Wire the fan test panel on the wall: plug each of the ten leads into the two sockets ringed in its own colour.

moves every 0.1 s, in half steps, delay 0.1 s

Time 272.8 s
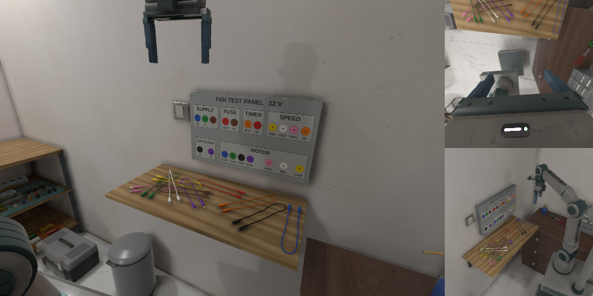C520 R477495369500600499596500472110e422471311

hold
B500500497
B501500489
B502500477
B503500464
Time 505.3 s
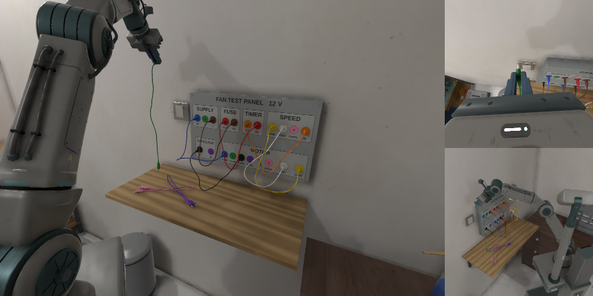C520 R436490477518570569597500475009e434486357

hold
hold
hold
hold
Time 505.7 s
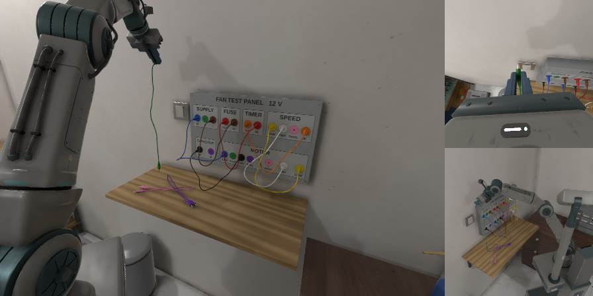C520 R436490477518570569597500475009e434486357

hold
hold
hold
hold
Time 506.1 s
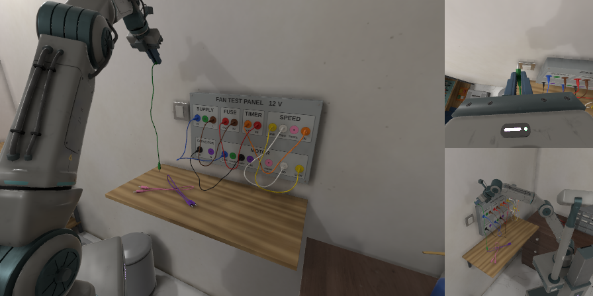C520 R436490477518570569597500475009e434486357

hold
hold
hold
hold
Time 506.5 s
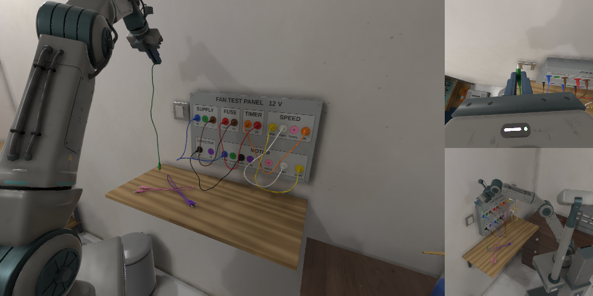C520 R436490477518570569597500475009e434486357

R503500493
R508502484499502502500
R522502459497504503500
R542506437492504503500
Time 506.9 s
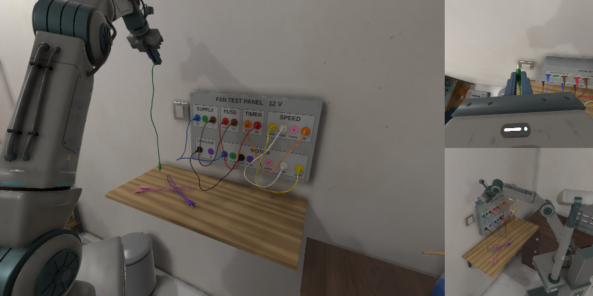C520 R437491475518570569597501474009e435485355

R566508414490506503500
R585512402488506504500
R598516397488508504500
R608516398487508506500
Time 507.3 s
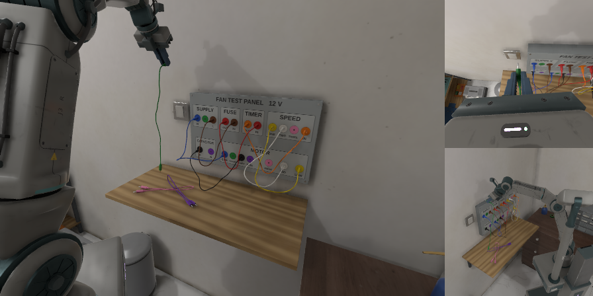C520 R452493456519575563595501470009e438477338

R614516407488508504500
R618516417488508504500
R624518430488508504500
R628518441488508504500
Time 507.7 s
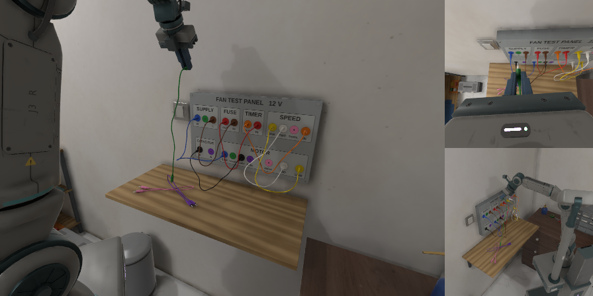C520 R475497437520581556593502464009e440473324

R629518449488508504500
R624516458488508504500
R608514471489508502500
R588514485491508501500
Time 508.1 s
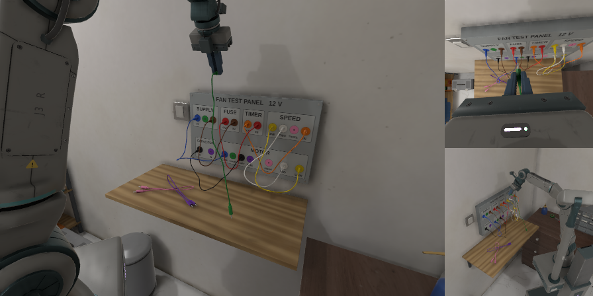C520 R501500427520586547591501459009e446474325

R555516496493504502500
R530518499
R511518500498502499500
R503518499
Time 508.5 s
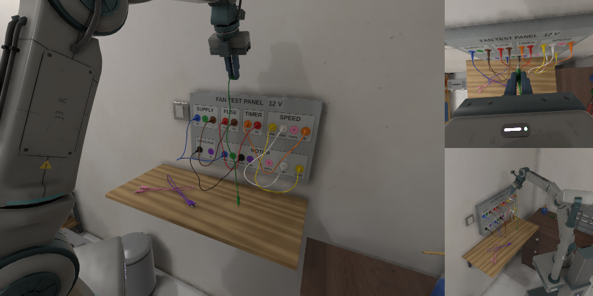C520 R511504426520588543590500457009e453477330

R497516501
R500516500
R500518500
R500518500
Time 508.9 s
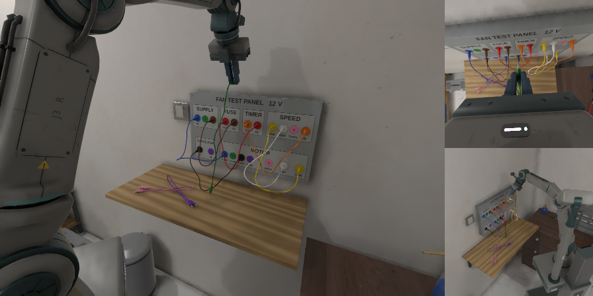C520 R511507426521588543590500456009e452476330

R498518499
R500516500
R500518500
R500520500
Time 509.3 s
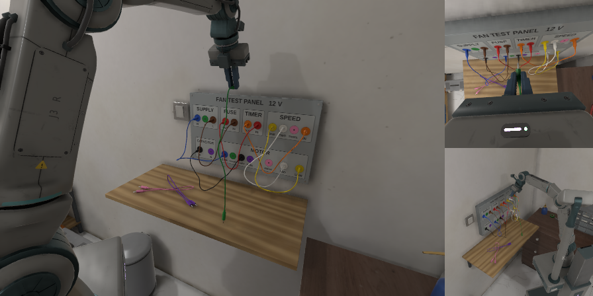C520 R511511426521588543590500456009e452476329

R500524500
R497528503
R485538516
R470548533
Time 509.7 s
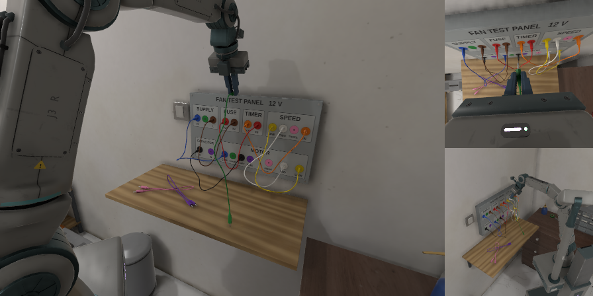C520 R511517427521588543590500456009e451476328

R450558556
R436562570
R428564579
R426564581
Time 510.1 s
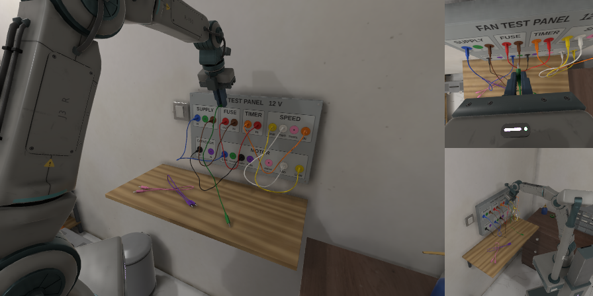C520 R500529439521588543590500456009e451477333

R426564581
R426562579
R430560574
R440554567
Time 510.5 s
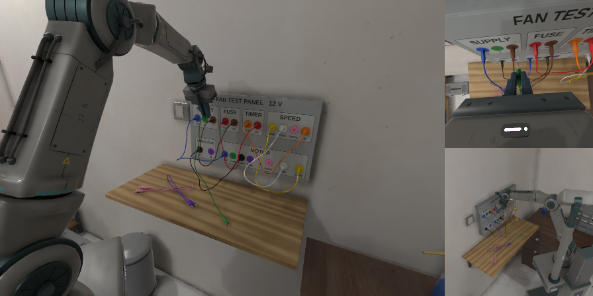C520 R485542456521588543590499456009e450481345

R458538546
R477520525
R493506508
R497500501
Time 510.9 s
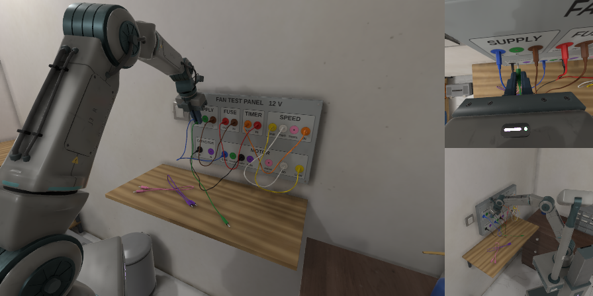C520 R478549464521588543590500456009e448486354

hold
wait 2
R502496501499500502500
R505496504
R509494510
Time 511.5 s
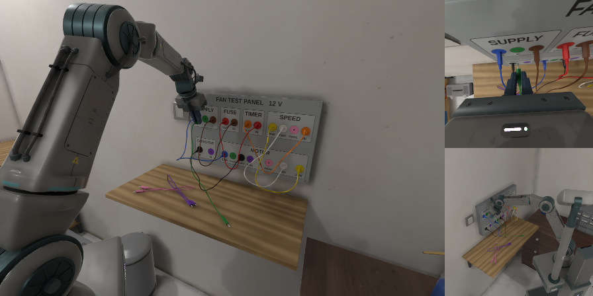C520 R477549464521588543590500456009e449486354

R509496516
R510496519
R509498521
R512500520
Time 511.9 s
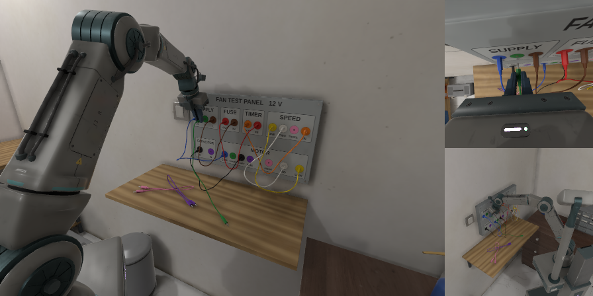C520 R479548467521588543590500456009e450488357

R510500519
R508500514
R506500511
hold
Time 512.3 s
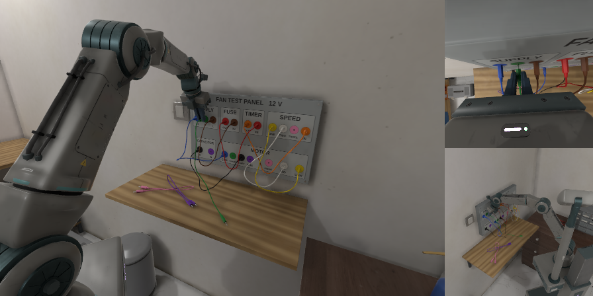C520 R481548471520588543590500456009e451491360

hold
R501500503
hold
hold
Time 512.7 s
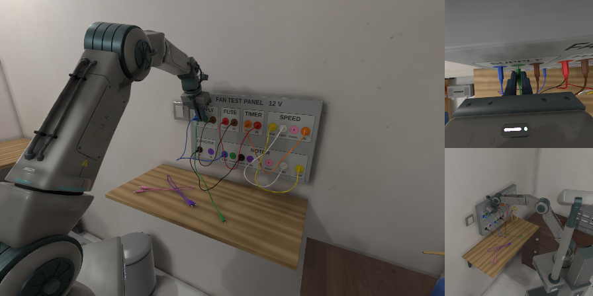C520 R481548471520588543590500456009e451492361

hold
R504500506
R506500511
R510502519
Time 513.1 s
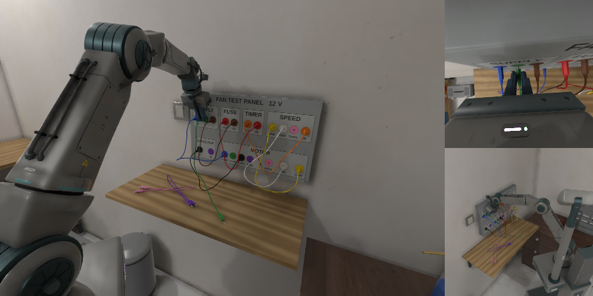C520 R481548472520588543590500456009e451492361

R512502524
R514502525
R513502522
hold
